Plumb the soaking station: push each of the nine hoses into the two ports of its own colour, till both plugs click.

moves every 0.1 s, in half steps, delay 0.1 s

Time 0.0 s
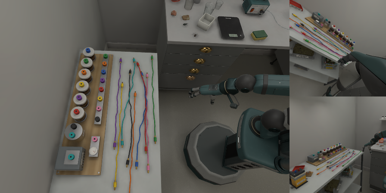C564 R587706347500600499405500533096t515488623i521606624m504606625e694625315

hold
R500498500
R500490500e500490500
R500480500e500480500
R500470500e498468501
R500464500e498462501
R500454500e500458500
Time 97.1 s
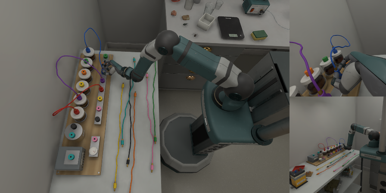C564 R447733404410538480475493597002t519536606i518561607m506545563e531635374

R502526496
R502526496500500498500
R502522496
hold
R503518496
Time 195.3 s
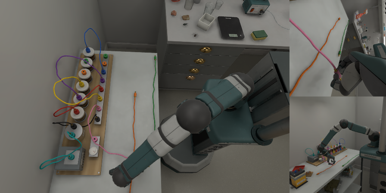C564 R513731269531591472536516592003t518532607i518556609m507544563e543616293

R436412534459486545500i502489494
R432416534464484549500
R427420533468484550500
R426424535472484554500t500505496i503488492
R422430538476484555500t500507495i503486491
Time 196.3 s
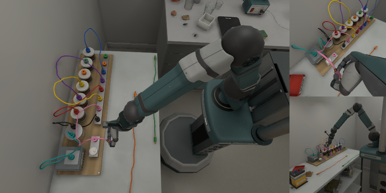C564 R473689286472565429465562570003t518533607i518556609m507545562e564581324

R405474548505490562500
R411512545507492562500
R426550537512492563500
R453586526514490563500
R479610513515492559500
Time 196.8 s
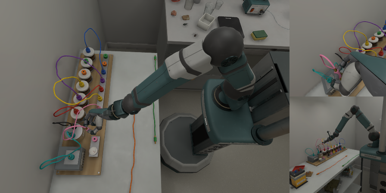C564 R449686296448546428432529567003t518533607i519556609m507545562e553588326

R497630504512494549500
R500636502509496539500
R500626502505498524500
R502602502
R502574502
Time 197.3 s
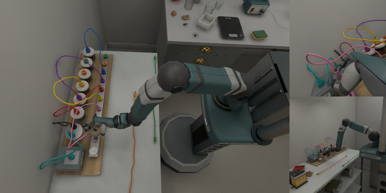C564 R446716298437531429424493564003t518533607i519556609m507545562e528620323

R502552500
R500528500
Rt499507495i503486490
Rt499503497i502489493m500500499
hold
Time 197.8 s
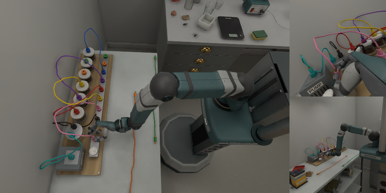C564 R447728298437531429424493564003t518533607i519556609m507545562e525631322

Rt500502498m499500500
Rm500500501
R500504500500500496500
R500508500499500492500
R500510500
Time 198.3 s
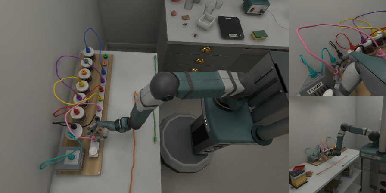C564 R447728298437531429424494564003t516532607i524555608m506545562e525631322

R502514500
R502516500
R500516500t502503498
R500512500
R502510502500500498500t502505497i497489493
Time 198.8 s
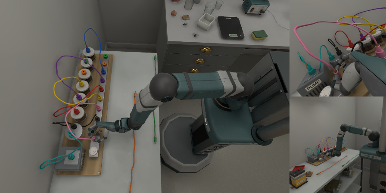C564 R447731298438532429424495564003t517532607i524555608m507545563e524633322

Rt502507495i498487491
R500508500t502508495i498485490
Rt502509494i500483488
Rt501510494
R502510500t500511494i503481487
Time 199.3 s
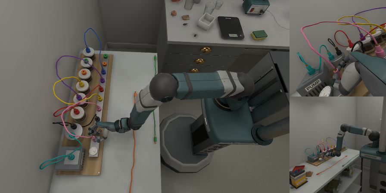C564 R447731298438533429424496564003t520533606i519556609m507545563e524633322

R504514500t499507496i503485490
R504518498t499508496i503484490
R504520498t500509495i504482488
R504524498t500511494i504482487
R504528498
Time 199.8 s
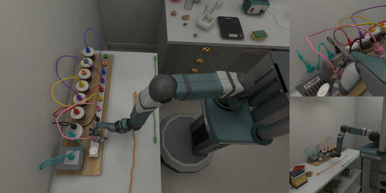C564 R447734298438532428424496564003t520533606i519556609m507545563e524636322

R506524497t499512493i504482489
R506522499500500498500
hold
hold
hold
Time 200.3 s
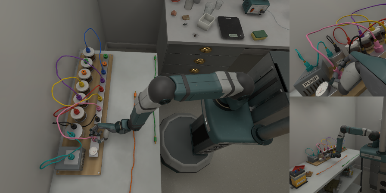C564 R447735298438532428424495564002t522534605i518556609m507545563e523638321

hold
hold
R502506500t498506497i502490495
R500498502t500499500i500499500
R500496502t500498500i500502500
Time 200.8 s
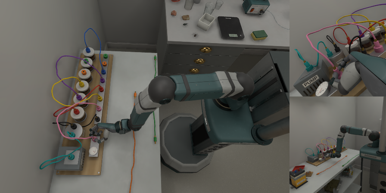C564 R447735298438533428423496564002t522534605i518557609m507545563e523637321

R502496502t500496500i499503500
R513496509498502500500t498490500i499512498m500499503
R526492517t497491500i499512498m500499507
R545488523500502500500t496496501i499509498m500498507
R563486525500502500500i500502500m500499507
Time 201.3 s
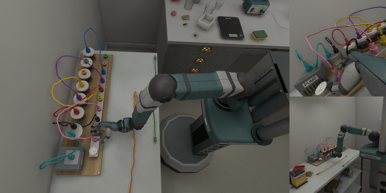C564 R451734300437532429424497565018t520524606i517569608m507544567e524635322

R588482526502502500500i500498500m500500505
R606478530506500499500t499501500
R605468540524498497500
R591460550541496493500m500500501
R567452556553494490500
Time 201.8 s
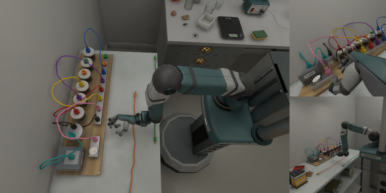C564 R474728309438542434425490565016t517525606i517569608m507544573e526625325

R548448563557494487500
R537452570558494483500
R532460579558494481500
R531476587556494479500
R529492591554492477500
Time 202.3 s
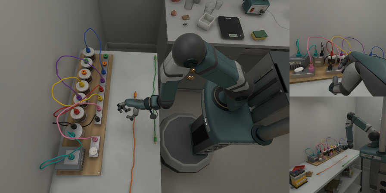C564 R486718328449577461419471550016t517525606i517568608m507543574e539601336

R527508593553490475500
R525518594553488473500
R525528594551484470500
R523536592549482470500
R522544586545478468500
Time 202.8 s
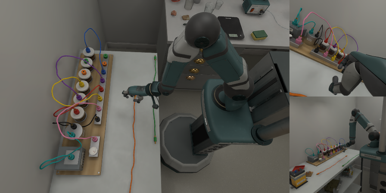C564 R494723353472596498407474527016t517525606i517568608m507543574e547592347

R521552578542474467500
R516556563539470469500
R511556545533470472500
R507550525520480481500
R504542514509490491500
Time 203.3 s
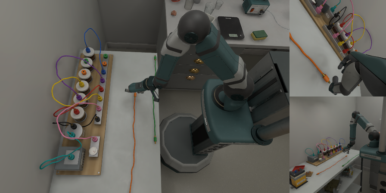C564 R499736370494596527400495498016t517525606i517568608m507543574e544598356

R503526506
hold
hold
hold
R498522500502498502500
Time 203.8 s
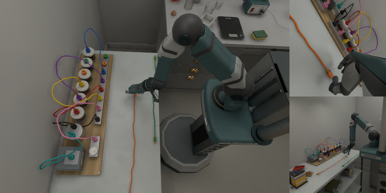C564 R500741371496596529400497495016t517525606i517568608m507543574e541603358

R496542500504496502500
R498546498504496502500
R498534498
R502520498
hold
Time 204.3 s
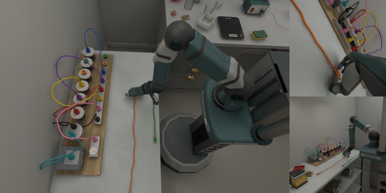C564 R499749371494595531400496493016t517525606i517568608m507543574e535611359

R500500500
hold
Rt501504500i501495500
hold
Ri501495500
Rt500503500i500495500
Ri500495500
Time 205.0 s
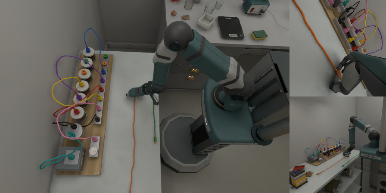C564 R499750371494595531400496493010t518529606i518564608m507543574e535611359

Rt500502500i500495500
Rt500503500i500495500
Rt500502500i500499500
Rt501504498i501495497m500500499
Rt501510495i502490494m500500497
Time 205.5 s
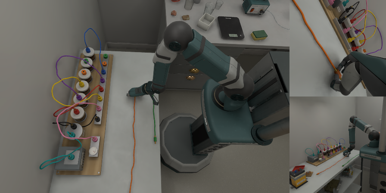C564 R499749371494595531400496493004t517532607i518559608m507543574e535611359

Rt502512493i503488492
Rt501507497i502492496m500500497
Rt501504498i500495497m500500497
Rt501505498i498493497m500500497
Rt501504498i499494497m500500497
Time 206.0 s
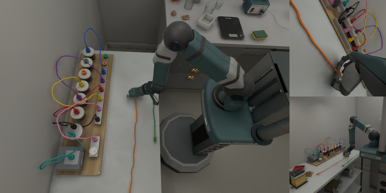C564 R499750371494595531400496493002t518534606i520558607m507543570e535611359

Ri500494497m500500497
R498492502m500500497
R495472507500502500500m500500497
R490452513495510505500
R486438520485524512500m500501498
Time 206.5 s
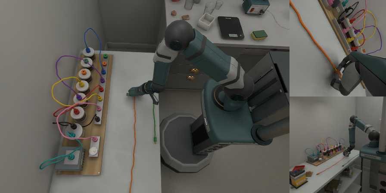C564 R499747372494595531400496493002t518534606i518558607m507544565e536609359

R483434524478534521500
R481438528473540527500
R480446533471542530500
R474450537470542532500
R471456540468542532500
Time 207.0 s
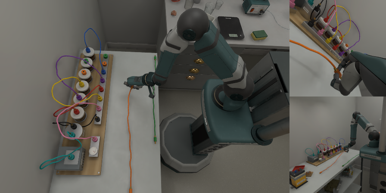C564 R494732377483597515405479525003t518534606i518558607m507545563e545599361

R469460544468540534500
R467466546468538534500t500505497i502493496
R466470548468536534500t500504498i501494497m500501499
R464474551466536536500t500505497i501493496
R464478553466534538500
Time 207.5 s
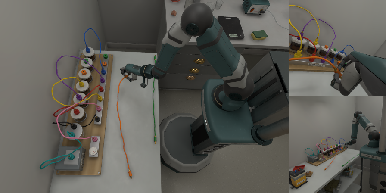C564 R484721388456590498430467563003t518534606i519558607m507545563e547598365

R462480553466532538500
R460484553466530538500t501507496i502491495
R458484551465528541500t501509495i502490494
R456486554465526542500t501510494i502488493
R454490554463524543500t501512493i503487492
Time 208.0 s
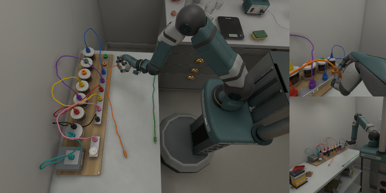C564 R472715400427567489462473589003t518534606i519558607m507545562e544605371

R452494552463520545500i503486492
R444502551465518542500t501514492i503484491
R430516555467514540500
R428532551472510532500
R440552539486504518500
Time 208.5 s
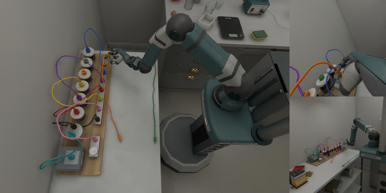C564 R457714414406531487485494599002t517534605i519558608m507545562e538620377

R461558527
R482554514500500500500
R495538507
R500518504t503513493i502485491
Rt503509496i501489494
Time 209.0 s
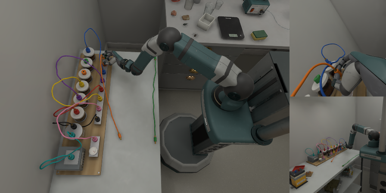C564 R447726419403522487487500599002t517535605i520558608m507545562e533637379

Rt502505498i500492496
Ri501492496
R500500500
R500504500
R500512500498500502500
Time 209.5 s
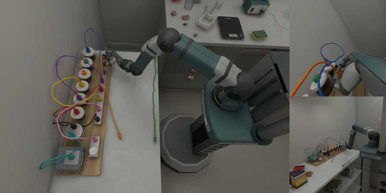C564 R447726420403523487487500599003t517534606i518558608m507545562e533637380

R498518500498500504500
R500520500
R500516500
R502516500
R500512500
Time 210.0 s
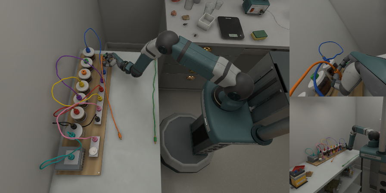C564 R447730420403521487487500599003t517534606i518558608m507545562e533642380

R500510500t502507497i502491495
Rt501509496i502490494
Rt502510495i503488493
Rt502512494i503487492
Rt502511495
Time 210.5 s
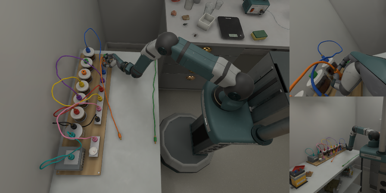C564 R447732420403521488487500599003t518534606i521557608m507545562e532643380

Rt501512494
R500504498t502513493i503486491
R502508496t502515492i503485490
R503516496
R503522496i503484490
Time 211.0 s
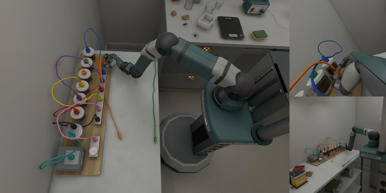C564 R447732420403521487487500599002t518534606i519557608m507545562e532644380

R502526496
R502530496
R503528494
R503528494
hold
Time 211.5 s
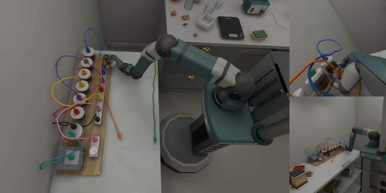C564 R447735420403520487487499599002t520535605i518558608m507545562e532647380

hold
R502518496t499513494i503484490
R502508498t499506497i501492496
R502498500t500499500i500499500
R500496502t500497501i499502500
R502498502t501495501i500503500
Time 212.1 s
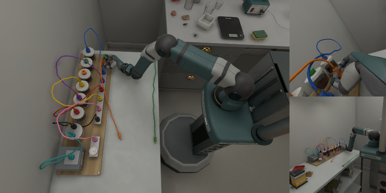C564 R447735419403521487487500599002t520535605i518559609m507545562e532646380

R516496498t499491501i499510499m500499503
R534494494500502500500t498492501i499510498m500499506
R555488485t497495501i499507499
R569482474500502500500t498499500i500501500m500500506
R589480455502502498500t498500500m500500506
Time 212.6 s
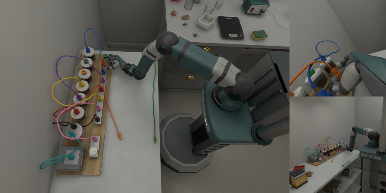C564 R453734418403521488488500599017t519525607i517570607m507544567e533642381

R601478438505498495500i500498500m500499505
R595466418512492484500
R577452404521486471500
R556442397528478462500
R539438393531472458500
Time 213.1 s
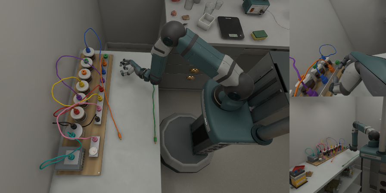C564 R477726402407533487484493598016t517525607i517569608m507543574e536625378

R525444390533466458500
R515452387533462460500
R504468387532458464500
R498482385530456466500
R493496388530454468500
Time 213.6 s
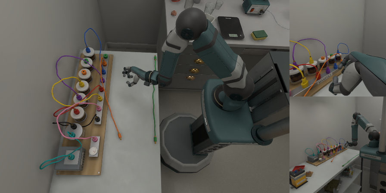C564 R485715375430568478451478584016t517525607i517568608m507543574e544600361

R489506391531452470500
R485514391531452472500
R483520393531450474500
R481524395531450476500
R479528396532450478500
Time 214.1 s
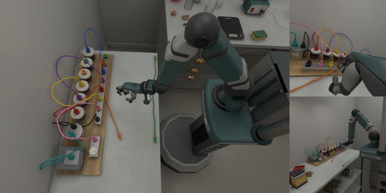C564 R484717348461589478417476550016t517525607i517568608m507543574e547592346

R480530398530450480500
R482534399530448480500
R482540403532448482500
R485548407530448484500
R488554419527454487500
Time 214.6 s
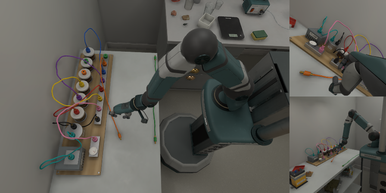C564 R480727324485599493401485501016t517525607i517568608m507543574e544595333

R492556432523460487500
R496552454515474492500
R499542474506486497500
R501526488
hold
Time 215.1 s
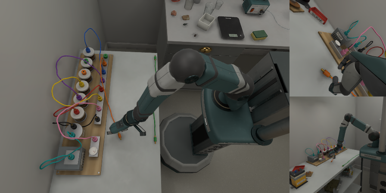C564 R478740310494600507405497470016t517525607i517568608m507543574e537605324

R500500498500500500500
R500498500
hold
R502504500
R503522496496502500500
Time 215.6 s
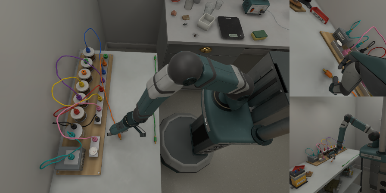C564 R478741309494600507405497470016t517525607i517568608m507543574e536606324

R505540491494506499500
R503544492
R502534496
R502520500
hold
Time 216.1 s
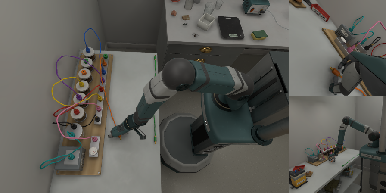C564 R479749308495600505404497472016t517525607i517568608m507543574e532613322

hold
hold
Rt501504500i501495500
hold
Ri501495500
Rt500503500i500495500
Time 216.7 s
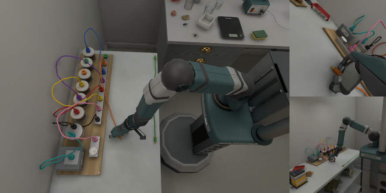C564 R479750308495600505404496472011t518528606i518564608m507543574e532614322

Ri500495500
Rt499498500i500495500
Rt500496500i501495500
Ri501495500
Ri500495501
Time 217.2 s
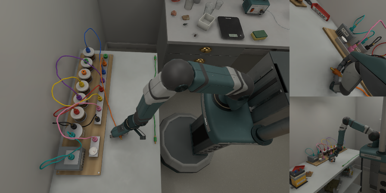C564 R479750308495600505404496472007t517528606i519557607m507543574e532614322

Ri500496500
Ri499500500
R502502500t500507498i501496497m500500499
Rt501513496i502491494m500500497
Rt501516494i503487491
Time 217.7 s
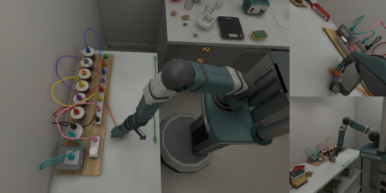C564 R479750308495600505404496472005t517529606i519554607m507543573e532614322

Rm500500497
Rt501514493i503483490m500500497
Ri503483490m500500497
Rm500500497
hold
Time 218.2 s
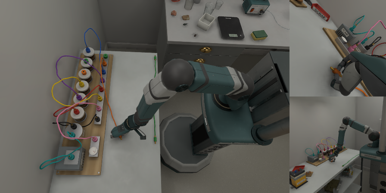C564 R479750308495600505404496472002t518533606i519556608m507543568e532613322

R497492504m500500497
R493472511500502500500
R488446522502502502500t501512493i503482488m500500497
R484422532505502505500
R477406547509498511500
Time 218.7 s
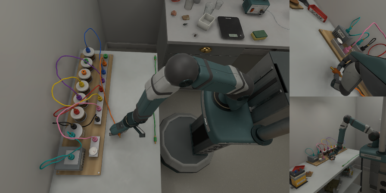C564 R478742311494600506404496473002t518533606i519556609m507544564e534609324

R471398560514494516500m500501499
R466394571519492520500
R463398577523492521500
R460402583525492523500
R456406588527492523500
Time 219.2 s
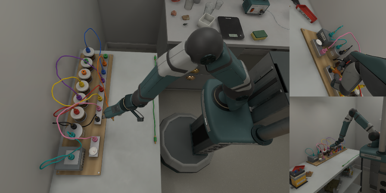C564 R469716328477595519407485466002t518533606i519556609m507544563e547593333

R455410592529494521500
R453414594531494520500
R453418598533496520500
R452422600533498520500
R450426603534498518500
